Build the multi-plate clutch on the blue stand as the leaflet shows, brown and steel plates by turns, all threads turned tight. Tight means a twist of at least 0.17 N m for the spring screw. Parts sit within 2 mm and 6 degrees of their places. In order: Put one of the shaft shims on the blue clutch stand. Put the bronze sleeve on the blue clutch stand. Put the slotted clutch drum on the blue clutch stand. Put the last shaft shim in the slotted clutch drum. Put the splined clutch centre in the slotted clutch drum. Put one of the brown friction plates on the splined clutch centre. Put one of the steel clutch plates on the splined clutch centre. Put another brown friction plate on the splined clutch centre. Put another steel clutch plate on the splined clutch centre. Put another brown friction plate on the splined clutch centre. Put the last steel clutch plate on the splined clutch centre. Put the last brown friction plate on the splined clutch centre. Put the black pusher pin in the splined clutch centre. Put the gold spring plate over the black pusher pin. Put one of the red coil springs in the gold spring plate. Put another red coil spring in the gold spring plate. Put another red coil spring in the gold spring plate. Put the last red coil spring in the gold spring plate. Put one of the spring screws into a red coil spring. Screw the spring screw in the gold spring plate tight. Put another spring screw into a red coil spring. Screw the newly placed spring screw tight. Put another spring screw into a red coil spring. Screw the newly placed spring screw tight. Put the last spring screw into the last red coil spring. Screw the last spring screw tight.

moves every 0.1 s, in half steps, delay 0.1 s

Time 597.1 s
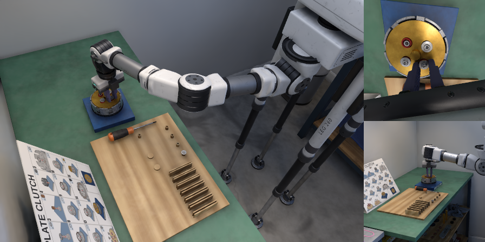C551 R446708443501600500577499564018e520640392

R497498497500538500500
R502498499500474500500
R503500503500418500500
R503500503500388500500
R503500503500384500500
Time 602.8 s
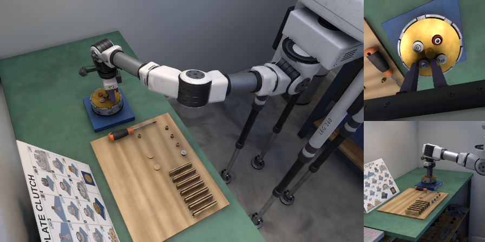C551 R446707444500600501453500588025e520636393

R500500497500526500500
R500500497500582500500
R502500496500612500500
R501500494500616500500
R499498496500616500500
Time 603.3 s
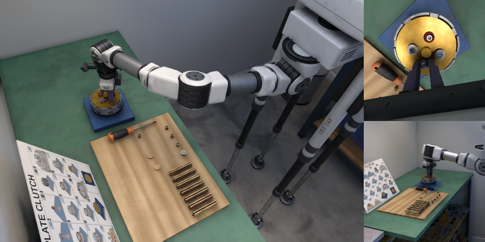C551 R446707443501600501515499599018e520638392

R499498496500616500500
R496498495501618502500
R496498495501612502510
R497498497498580501507
R499498498498536501500
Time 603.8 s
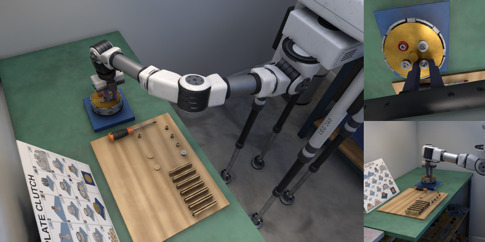C551 R446708443501600501587499550018e520640392

R500498500500472500500
R501498502500418500500
R501498502500390500500
R503498503500384500500
R503500503500382500500
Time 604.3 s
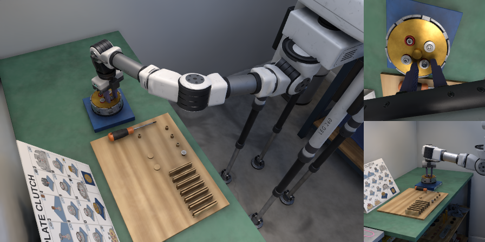C551 R446707443501600501544499590025e520639392

R502502506499382498500
R501502504499384498500
R499500506500390500474
R500500503500420500500
R498498501500454500500
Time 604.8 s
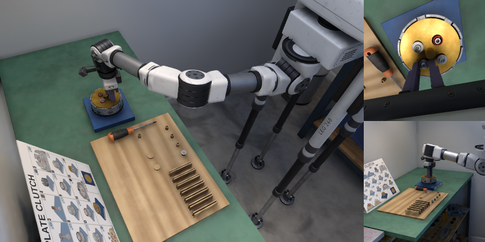C551 R446707444501600501453500588018e520636393

R500498500500482500500
hold
R500500500500500500500
hold
R500500500500506500500
R502498499500538500500
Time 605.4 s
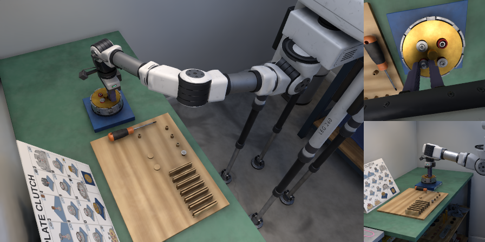C551 R446707444501600500447500585018e520636393

R500498497500574500500
R502498496500594500500
R499498496501598502500
R499498496501598502500
R499498496500598500500
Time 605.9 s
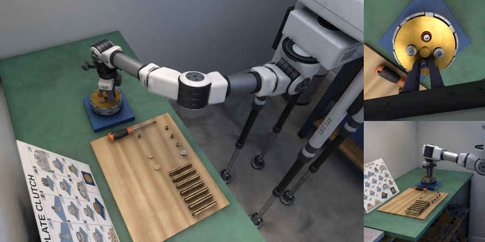C551 R446708443501600500513499599018e520638392

R499498496500598500500
R497498497500598500500
R497498497500598500500
R496498498501592502500
R497498497501560502500
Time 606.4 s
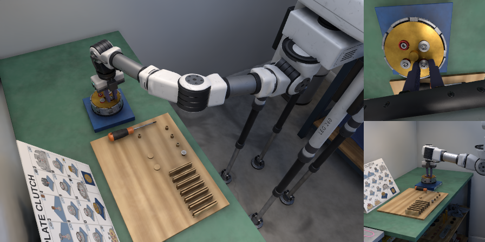C551 R446708443501600500588499548018e520640392

hold
R499498498
hold
R499498498498500501510
R499498498498500501507
hold
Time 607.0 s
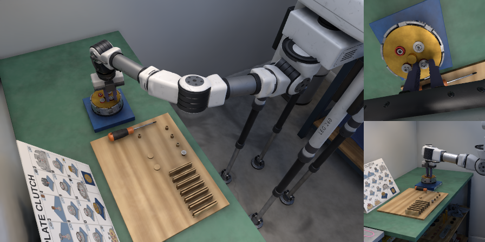C551 R446708443501600500593499538018e520641392

R499498498500498500500
hold
hold
R501500502500492500500
R501500502500454500500
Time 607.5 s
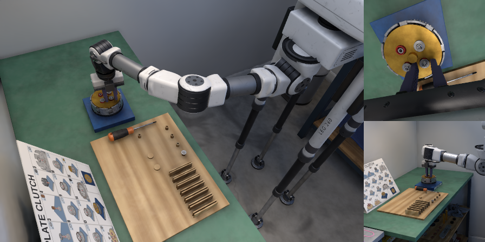C551 R445707442501600500592499539025e520640392

R504498502500412500500
R503498503500388500500
R503498503499384498500
R504500505499384498500
R502502506500384500500
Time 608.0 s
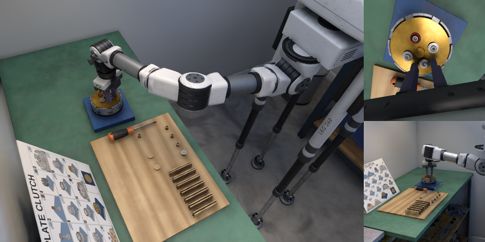C551 R446707443501600500525500597025e520638392

R501500504500384500500
R500500503500388500474
R498500504500420500500
R498500501500462500500
R502500499500520500500
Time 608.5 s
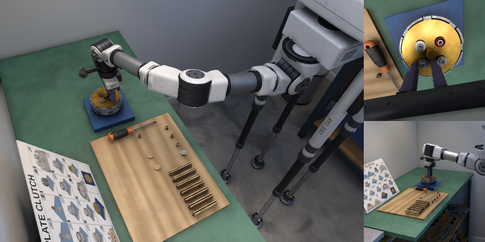C551 R446707444500600500450500587025e520636393

R502500496500568500500
R500500497500592500500
R499500496500598500500
R499500496500598500500
R499500496500598500500
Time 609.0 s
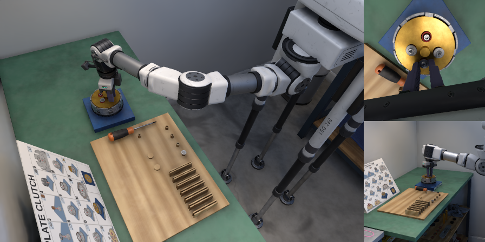C551 R446707443501600500521500598018e520638392

R499500496500598500500
R497500497500598500500
R497500497500598500500
R497500497500592500500
R497500497500560500500
